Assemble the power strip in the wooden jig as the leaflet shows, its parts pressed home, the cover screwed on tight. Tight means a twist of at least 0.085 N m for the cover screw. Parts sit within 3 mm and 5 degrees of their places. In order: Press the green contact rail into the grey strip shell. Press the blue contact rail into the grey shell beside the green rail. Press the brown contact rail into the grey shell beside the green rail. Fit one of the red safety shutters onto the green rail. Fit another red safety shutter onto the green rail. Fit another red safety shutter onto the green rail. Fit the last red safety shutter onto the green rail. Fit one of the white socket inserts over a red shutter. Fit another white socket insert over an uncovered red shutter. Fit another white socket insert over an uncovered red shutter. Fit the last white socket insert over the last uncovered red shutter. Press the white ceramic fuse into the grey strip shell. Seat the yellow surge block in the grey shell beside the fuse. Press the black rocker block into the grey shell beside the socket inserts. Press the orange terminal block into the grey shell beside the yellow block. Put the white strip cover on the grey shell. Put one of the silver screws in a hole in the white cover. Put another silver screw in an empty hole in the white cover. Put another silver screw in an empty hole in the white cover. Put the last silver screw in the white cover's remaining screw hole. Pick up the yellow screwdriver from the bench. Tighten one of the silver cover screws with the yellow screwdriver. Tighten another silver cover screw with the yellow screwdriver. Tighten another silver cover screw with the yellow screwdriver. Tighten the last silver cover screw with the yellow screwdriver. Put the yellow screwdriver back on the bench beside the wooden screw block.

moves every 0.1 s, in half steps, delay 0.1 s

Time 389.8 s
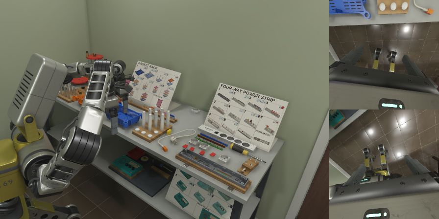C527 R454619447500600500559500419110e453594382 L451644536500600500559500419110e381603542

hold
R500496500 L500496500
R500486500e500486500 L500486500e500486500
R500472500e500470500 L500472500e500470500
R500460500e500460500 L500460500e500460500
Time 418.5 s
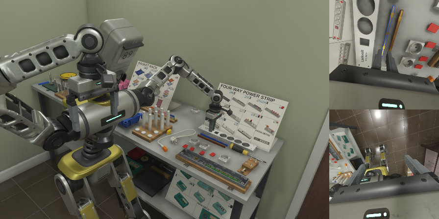C527 R459584396500600500435500424110e396560382 L581685557500600499436499423014e521592571

hold
hold
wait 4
L498500500
hold
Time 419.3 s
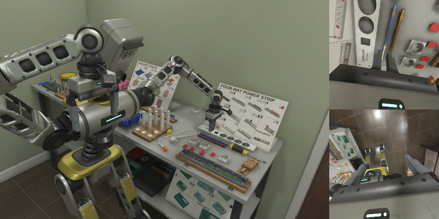C527 R459584396500600500435500424110e396560382 L581685557500600500436500423014e521592571

hold
hold
L502512498
L502528498
L500542498
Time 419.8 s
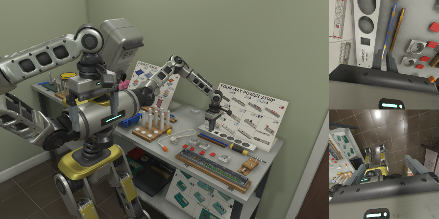C527 R459584396500600500435500424110e396560382 L581687557500600500436500423014e522594571

L502548498
L500540498
L500528500
L500514500
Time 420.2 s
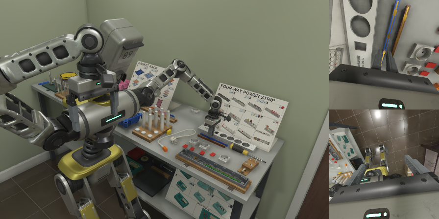C527 R460584396500600500435500424110e396560382 L581696557500600500436500423014e525598571

L500504500
hold
L500500500500500500487
L500500500
hold
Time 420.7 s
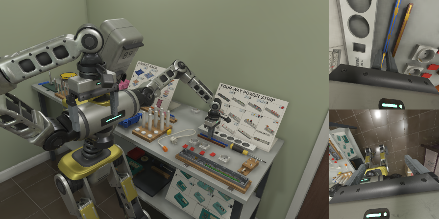C527 R459584396500600500435500424110e396560382 L581697557500600500436500423007e525599571

hold
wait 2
L500484500
L499468496
L499458480
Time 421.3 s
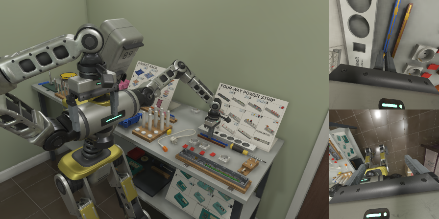C527 R460584396500600500435500424110e396560382 L581695557500600500436500423007e524597571

L497456458
L494462430
L493472408
L492482394500498500500
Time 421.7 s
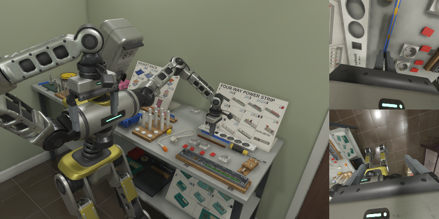C527 R459584396500600500435500424110e396560382 L580686545500600500436500423007e524594570

L492488392
L492494392500498502500
L492498390
L492500390
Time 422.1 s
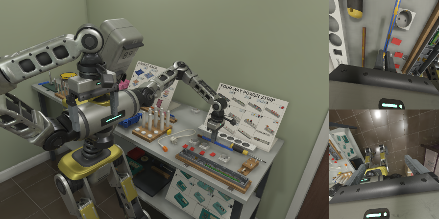C527 R459584396500600500435500424110e396560382 L578684521500600501437500422007e531607568

L492502392
L494504392500498498500
L494506392
L493508398
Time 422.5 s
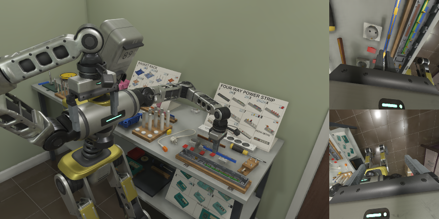C527 R459584396500600500435500424110e396560382 L576684497500600500438500422007e539636557

L493510408500500500500
L495510432
L495508456
L496504478
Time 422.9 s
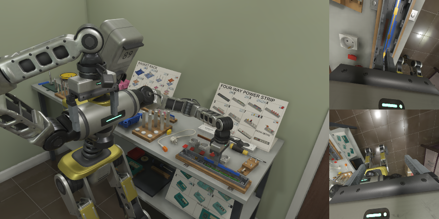C527 R459584396500600500435500424110e396560382 L574686480500600501438501422007e544646543

hold
hold
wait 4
L502502500
L502506502500498500500
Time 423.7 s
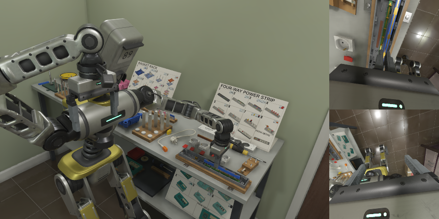C527 R459584396500600500435500424110e396560382 L574686478500600500438500422007e544646542

L502510500
L500510500
L500512500
L500512500
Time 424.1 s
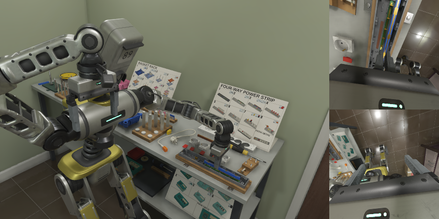C527 R459584396500600500435500424110e396560382 L574688478500600500439500421007e543647542

L500512500
L500510500
L500510500
L500510500
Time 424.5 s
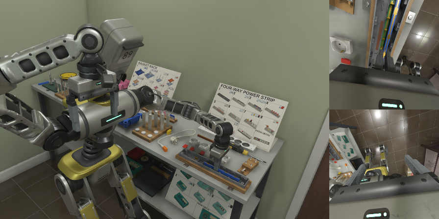C527 R459584396500600500435500424110e396560382 L574691479500600500439500421007e543648542

L500512500
L500512500
L500512500
L500512502500500502500
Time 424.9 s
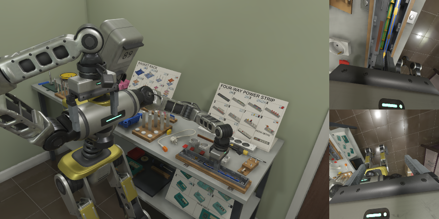C527 R459584396500600500435500424110e396560382 L574693478500600500438500421007e543648543

L500510500
hold
L500500500500500500500
hold
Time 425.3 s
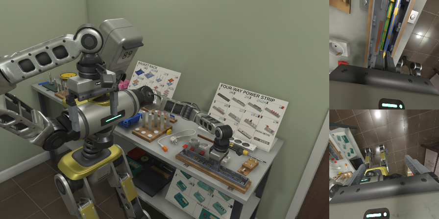C527 R459584396500600500435500424110e396560382 L574694478500600500438500421007e542648543

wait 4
L500502500
L500504500
L500506500
L500508500
hold
hold
L500506500
L500502500500500500510
L500502500500500500506
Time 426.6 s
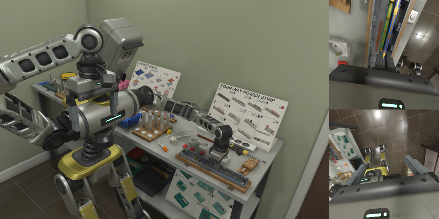C527 R459584396500600500435500424110e396560382 L574694478500600500438500421007e542648543

L500502500
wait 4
L500500500
L500496500
L500490500
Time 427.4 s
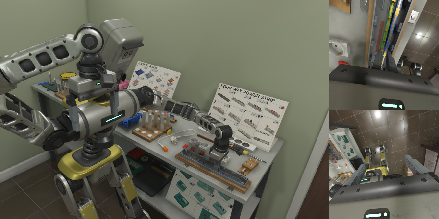C527 R459584396500600500435500424110e396560382 L574694479500600500438500421013e542648543

L503486504
L505486505
L503478508
L500466512500500500510
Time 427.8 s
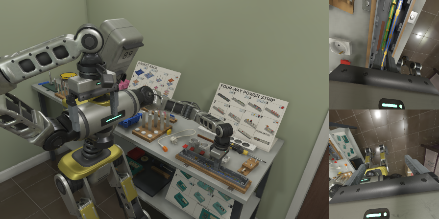C527 R459584396500600500435500424110e396560382 L575691479500600500438500421013e543647543

L501462540
L500464573
L500474595
L500482606
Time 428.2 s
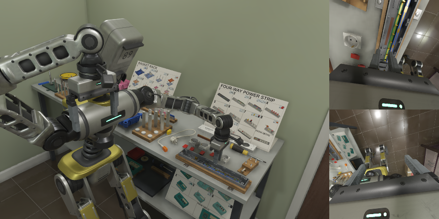C527 R459584396500600500435500424110e396560382 L575683491500600500438500421023e539636556

L500490606
L501494601500502502500e461338547
L501496603e457348523
L502498609
